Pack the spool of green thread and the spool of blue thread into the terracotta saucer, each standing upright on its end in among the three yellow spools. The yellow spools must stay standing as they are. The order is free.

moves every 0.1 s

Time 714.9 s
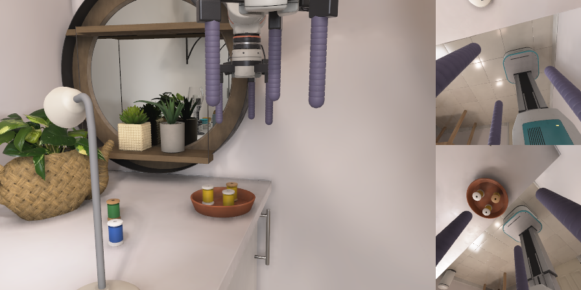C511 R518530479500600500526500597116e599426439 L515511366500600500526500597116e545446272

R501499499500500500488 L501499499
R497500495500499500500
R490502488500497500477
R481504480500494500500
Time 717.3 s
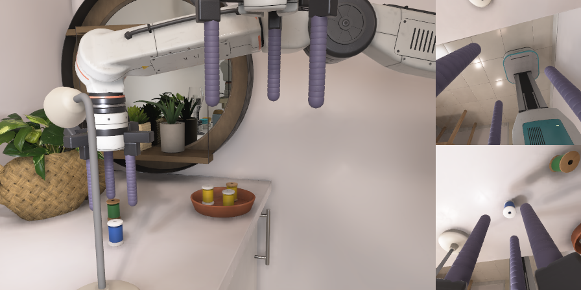C511 R453560418500600500466500594058e552483418 L515511366500600500526500597116e545445272

hold
hold
hold
hold
R504499501
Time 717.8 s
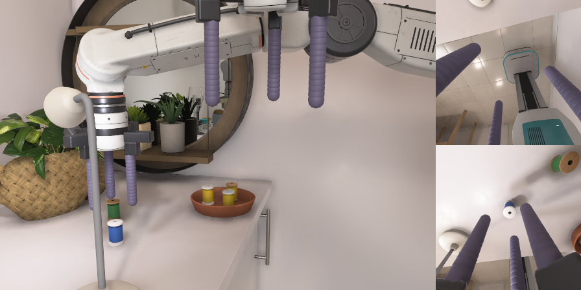C511 R453560418500600500466500594058e552483418 L515511366500600500526500597116e545445272

R505498502
R505498501
hold
hold
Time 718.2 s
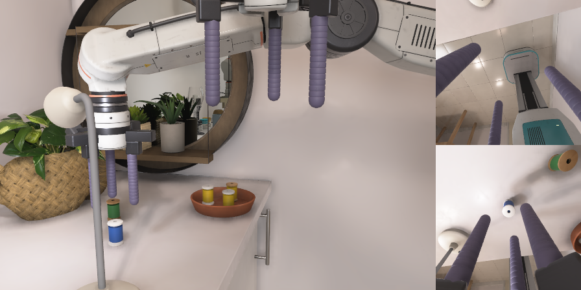C511 R454559418500600500466500594058e552481418 L515511366500600500526500597116e545445272

R503509501
R503519501
R503523501
R502522500500500501492
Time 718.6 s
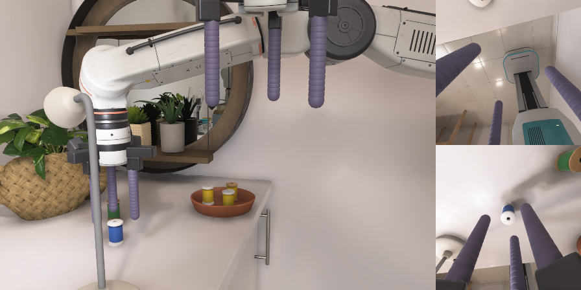C511 R454568418500600500466500594058e552484419 L515511366500600500526500597116e545445272

R503518500
R503512500500500500461
R502505501
hold
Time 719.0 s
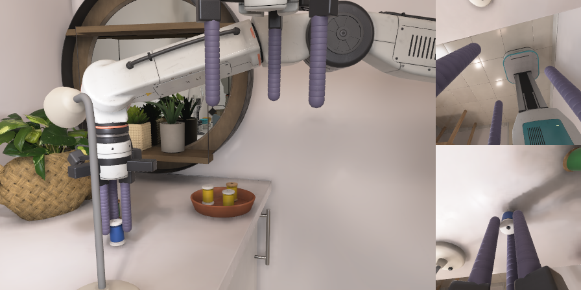C511 R454572418500600500466500594027e551487418 L515511366500600500526500597116e545445272

hold
hold
hold
R504492501500500500490
R507484504
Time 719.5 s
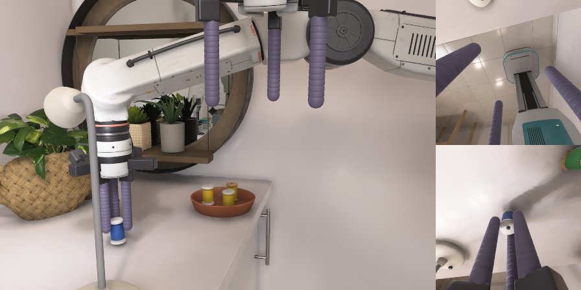C511 R454571418500600500466500594027e551486419 L515511366500600500526500597116e545445272

R513478511
R521478518
R527480524
R531483527500500500500
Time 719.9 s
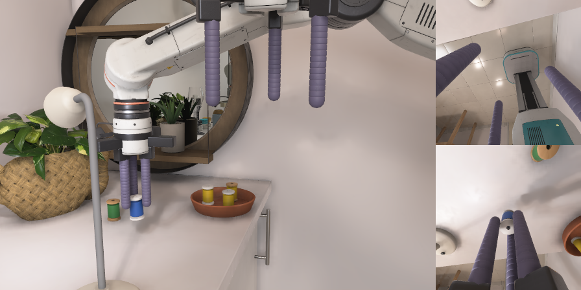C511 R462563425500600500466500594027e557469422 L515511366500600500526500597116e545445272

R533486530
R534487532
R535489532
R535491532
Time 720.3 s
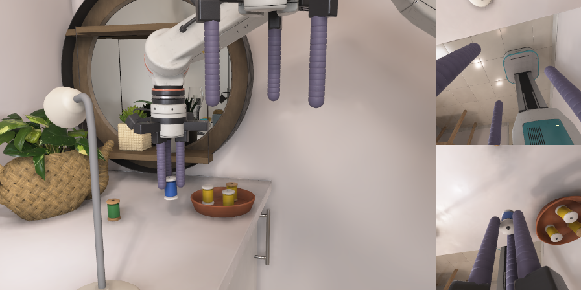C511 R479557440499600500466500594027e567452429 L515511366500600500526500597116e545445272

R535493533e518480514
R535494533
R532496529
R528498524
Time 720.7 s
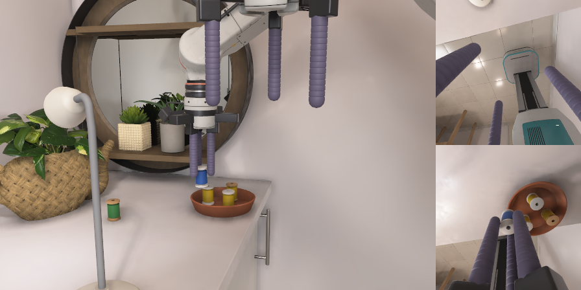C511 R493556454499600500466500594027e577442436 L515511366500600500526500597116e545445272

R521500518
R513501512
R507502506
hold
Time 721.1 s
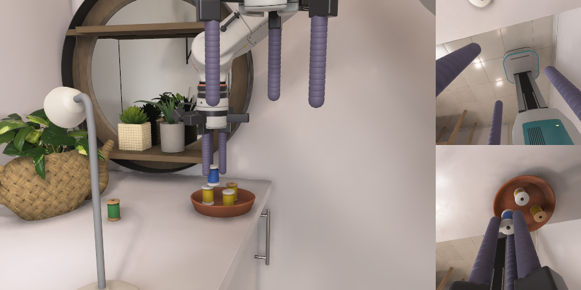C511 R498556459500600500466500594027e580440439 L515511366500600500526500597116e545445272

hold
hold
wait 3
R500499499
hold
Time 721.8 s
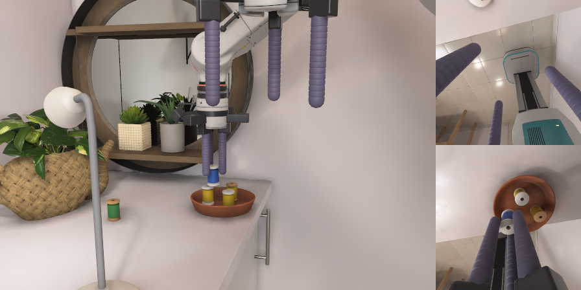C511 R498556458500600500466500594027e580440439 L515511366500600500526500597116e545445272

hold
R501506500
R501515500
R501521500
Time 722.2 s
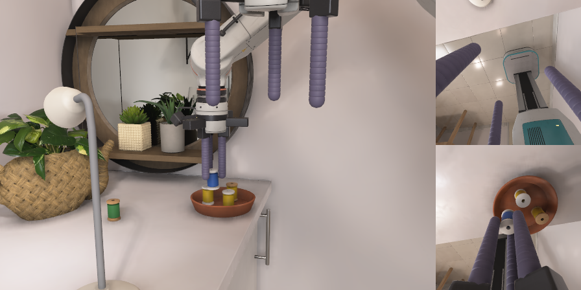C511 R498560458500600500466500594027e578442439 L515511366500600500526500597116e545445272

R501523500
R501520500
R501515500
R502510500
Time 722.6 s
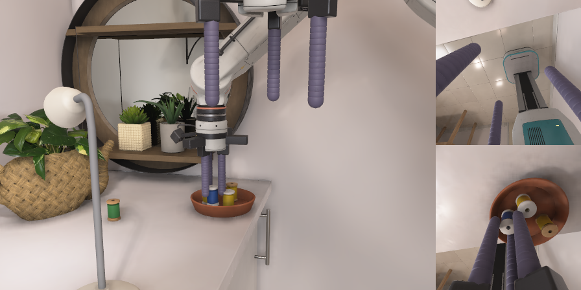C511 R497569458500600500466500594027e575446440 L515511366500600500526500597116e545445272

R502506500500500500513
hold
R501501499
hold
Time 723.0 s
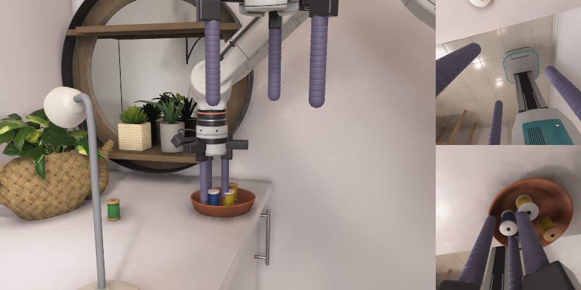C511 R498571458500600500466500594040e574447440 L515511366500600500526500597116e545445272

hold
hold
R501488500
R498477500
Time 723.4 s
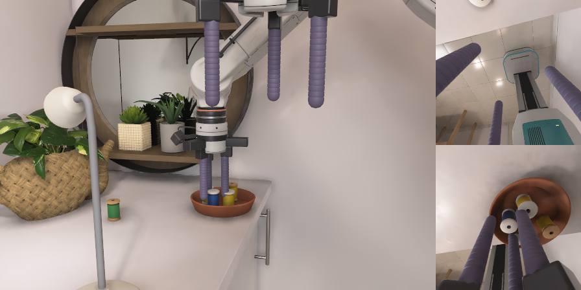C511 R497568458500600500466500594040e575446440 L515511366500600500526500597116e545445272

R487472497501500502500
R474473494501500503505
R460478491501500505500
R451485490502500506508
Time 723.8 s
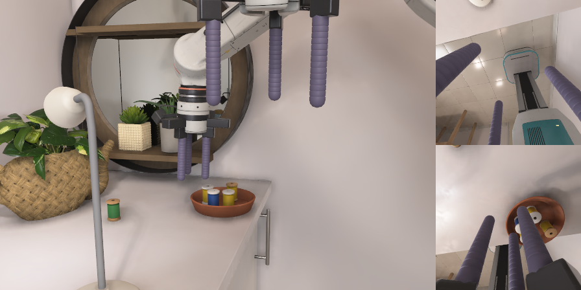C511 R486558456495600501466497594045e574446437 L516511366500600500526500597116e545445272

R448490490502500507500
R448493489502499508505
R449497489502499508500
R451500489502500508504
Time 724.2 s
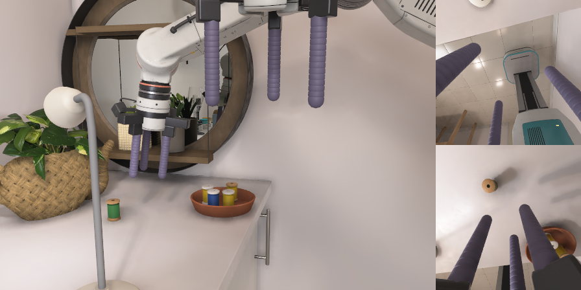C511 R460555451484599505466490594057e564458433 L515511366500600500526500597116e545445272

R457503491501500507500
R464506493501500505500
R476508496501500504500
R487509497
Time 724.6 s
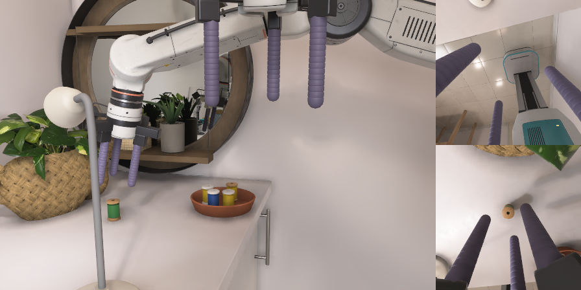C511 R446558449479598506466487593058e556475431 L515511366500600500526500597116e545445272

R495505499
hold
hold
hold
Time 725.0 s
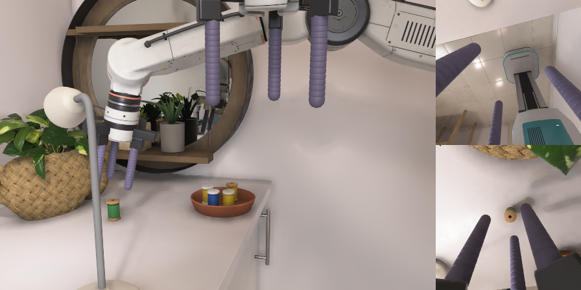C511 R444559448478597506467487593058e555478431 L515511366500600500526500597116e545445272

hold
hold
hold
R503499501
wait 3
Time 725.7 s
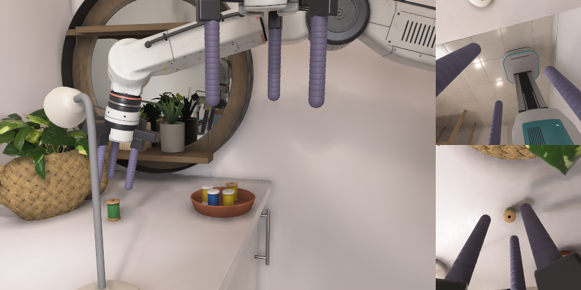C511 R444560449478597506467487593058e555477431 L515511366500600500526500597116e545445272

R502509500
R502519500
R502524500
R502523500500500500492
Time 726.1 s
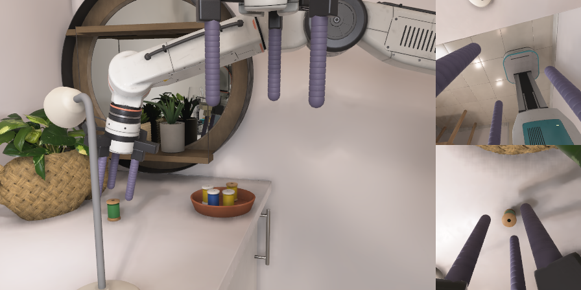C511 R444567449478597506467487593058e554481431 L515511366500600500526500597116e545445272

R502518500
R502511500500500500462
R502505500 L502499500
hold
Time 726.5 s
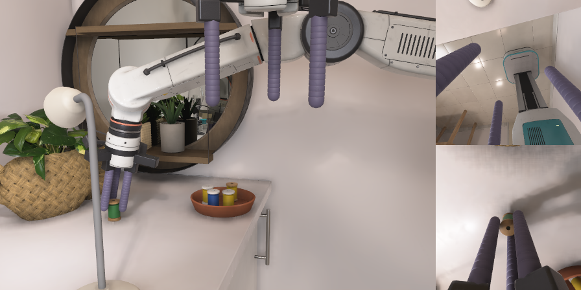C511 R444573449479598506467487593027e553485431 L515511366500600500526500597116e545445272

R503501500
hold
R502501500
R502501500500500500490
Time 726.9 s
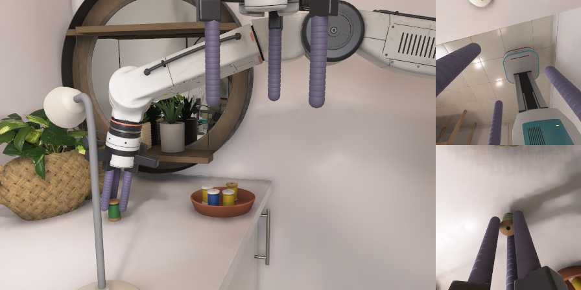C511 R444573449479597506467487593027e553485431 L515511366500600500526500597116e545445272

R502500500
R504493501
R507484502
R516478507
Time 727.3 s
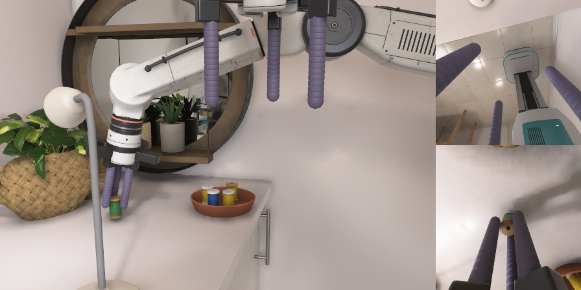C511 R445570449478597506467487593026e554481431 L515511366500600500526500597116e545445272

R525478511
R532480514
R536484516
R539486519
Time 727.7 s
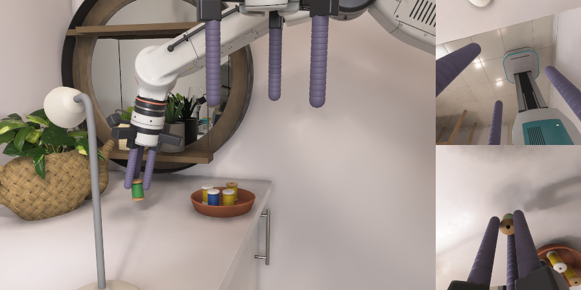C511 R458562455478597506467486593028e562461435 L516511366500600500526500597116e545445272

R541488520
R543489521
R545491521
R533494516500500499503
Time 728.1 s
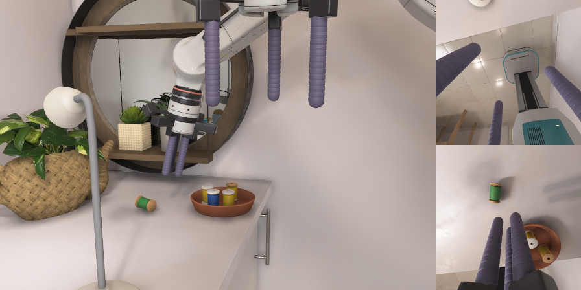C511 R474558463478597506467486593017e575446440 L515511366500600500526500597116e545445272

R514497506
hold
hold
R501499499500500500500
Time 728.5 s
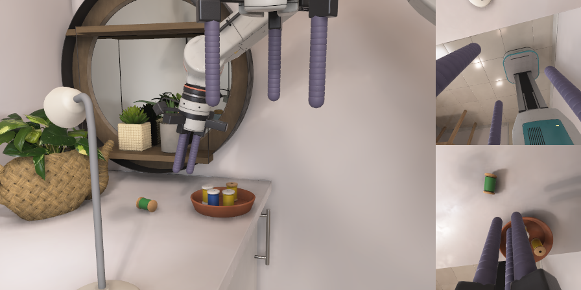C511 R480557466478597506466487593020e576444441 L515511366500600500526500597116e545446272

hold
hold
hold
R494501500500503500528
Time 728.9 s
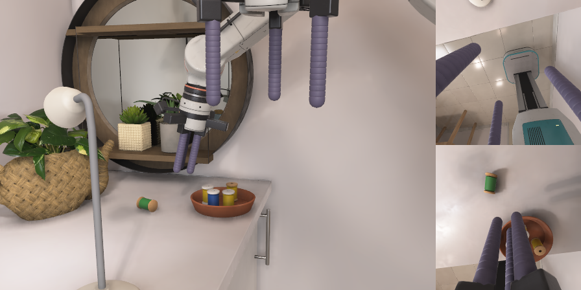C511 R480557466478597506467487593020e577444441 L516511366500600500526500597116e545445272

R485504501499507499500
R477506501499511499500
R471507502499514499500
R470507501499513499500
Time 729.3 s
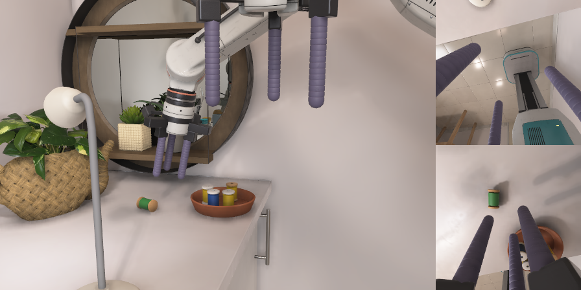C511 R472559466480598507479489597048e568453438 L515511366500600500526500597116e545445272

R472507500499511499500
R474507501499511499500
R477507502499512499500
R480507501499513499500
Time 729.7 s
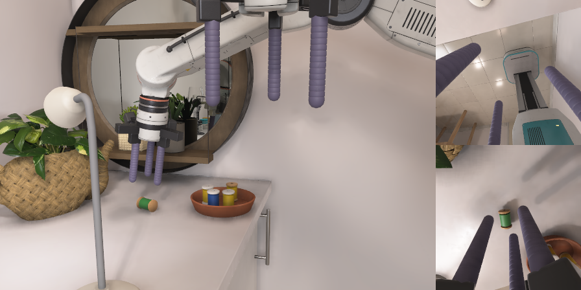C511 R458563467485599509499491600048e559470437 L515511366500600500526500597116e545445272

R486507501499511500500
R492506500500508500500
R497502500500505500500
hold
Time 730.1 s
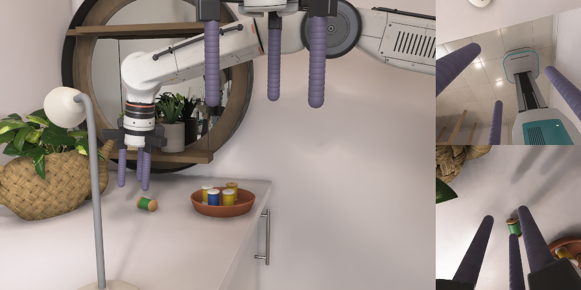C511 R453566468488599509512492599048e555482437 L515511366500600500526500597116e545445272

hold
hold
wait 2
R502499499
hold
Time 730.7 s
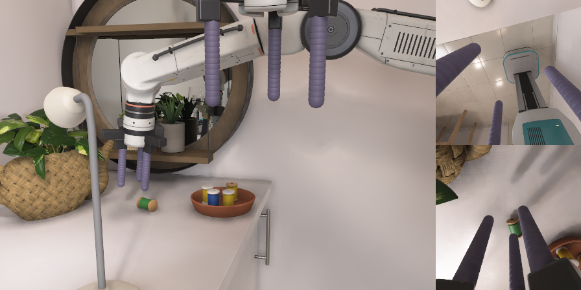C511 R453566468488599509512492599048e555482437 L515511366500600500526500597116e545445272

R503499499
hold
hold
R504509500
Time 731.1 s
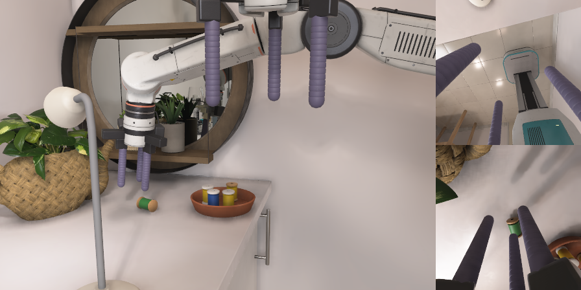C511 R453566468487599509512492599048e555482437 L515511366500600500526500597116e545445272

R504519501
R503522501
R502519500
R503513500
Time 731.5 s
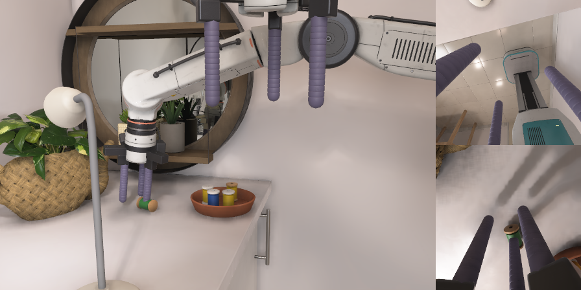C511 R453576468488599509512492599048e554486437 L515511366500600500526500597116e545445272

R503506500
R503502499
R502500499
hold
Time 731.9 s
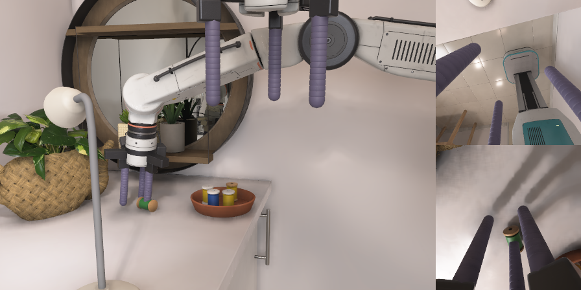C511 R453577468488599509512492599048e554487437 L515511366500600500526500597116e545445272

R502499500500500500475
hold
hold
hold
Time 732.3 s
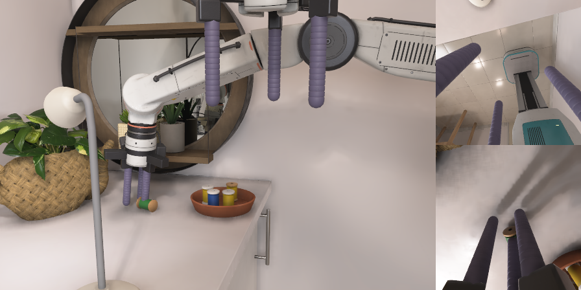C511 R453577468488599509512492599033e554487437 L515511366500600500526500597116e545445272

hold
hold
R502490499
R503479499
R505468498500499500500
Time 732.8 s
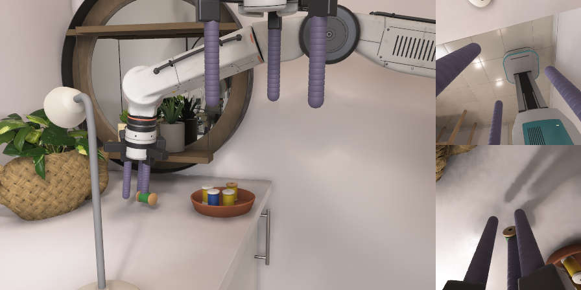C511 R453571468488599509512492599033e554484437 L515511366500600500526500597116e545445272

R508461496500497500500
R513460491500492500500
R518464487500487500500
R522471485500484500500
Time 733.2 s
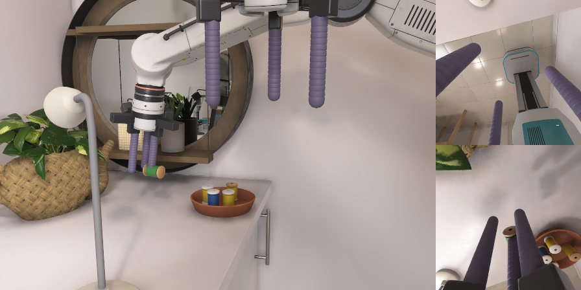C511 R458557464486599508501492600033e560467436 L515511366500600500526500597116e545445272

R524479483499484499500
R526484481499484499500
R528487481500484500500
R527490481500485503500
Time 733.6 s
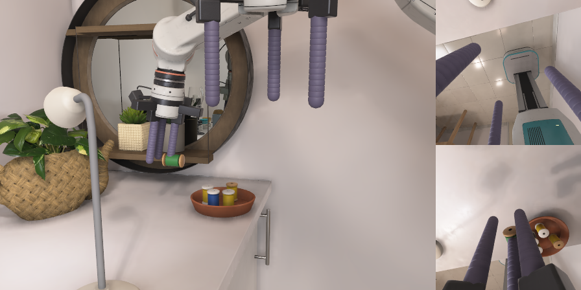C511 R470549455483598504473491596033e570450434 L515511366500600500526500597116e545445272

R525493481499487507500
R520495483499489511500
R516496487499492514500
R514497488499493515500
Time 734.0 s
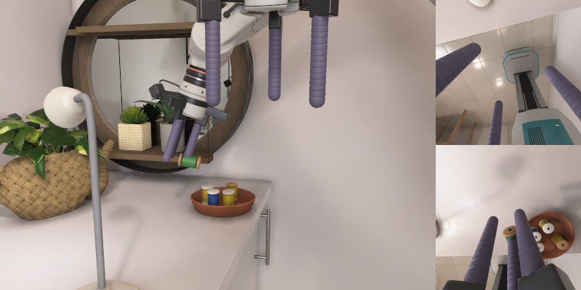C511 R478547448465594500461485591033e583436436 L516511366500600500526500597116e545445272

R512497489500494516500
R511498490500495516500
R510498490500496516500
R510498490500497516500
